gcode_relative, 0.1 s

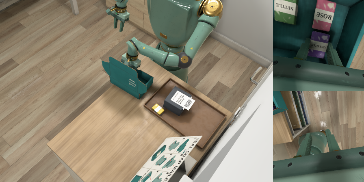R 369 -204 979, 21 0 -98, 0 -100 0, 36. L 510 0 830, 25 2 -97, 8 -100 0, 41. Base. Camera 1219 616 2061, -43 -34 -84, -64 77 2

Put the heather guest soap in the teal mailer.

T2 G91 G1 X2.8 Y0.2 Z-2.7 A0.0 B0.0 C0.0 S31.0
